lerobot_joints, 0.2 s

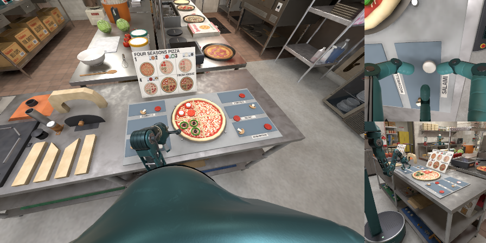R joints -20 9 143 -36 -112 -151, 397 45 61, 14 1 -99, -82 56 -11, 43, tips 0 -30 137, 26 15 137, -26 15 136. Torso joints 626. Base. Head -10 55. Camera 101 -13 650, 56 -10 -82, -18 -98 0
{"j1.pos": -20.1, "j2.pos": 8.6, "j3.pos": 143.0, "j4.pos": -36.4, "j5.pos": -112.1, "j6.pos": -150.6, "grip.pos": 29, "thumb_x.pos": 0.0, "thumb_y.pos": -29.8, "thumb_z.pos": 136.6, "index_x.pos": 26.4, "index_y.pos": 15.2, "index_z.pos": 136.9, "middle_x.pos": -25.9, "middle_y.pos": 14.9, "middle_z.pos": 136.3, "t1.pos": 625.7, "forward.pos": 0.0, "left.pos": 0.0, "turn_left.pos": 0.0, "pan.pos": -10.5, "tilt.pos": 55.0}

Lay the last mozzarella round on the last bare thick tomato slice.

{"j1.pos": -21.2, "j2.pos": 8.6, "j3.pos": 141.6, "j4.pos": -35.3, "j5.pos": -112.6, "j6.pos": -149.6, "grip.pos": 29, "thumb_x.pos": 0.0, "thumb_y.pos": -30.3, "thumb_z.pos": 137.3, "index_x.pos": 26.4, "index_y.pos": 15.4, "index_z.pos": 136.8, "middle_x.pos": -25.8, "middle_y.pos": 15.2, "middle_z.pos": 136.2, "t1.pos": 625.7, "forward.pos": 0.0, "left.pos": 0.0, "turn_left.pos": 0.0, "pan.pos": -10.4, "tilt.pos": 55.0}
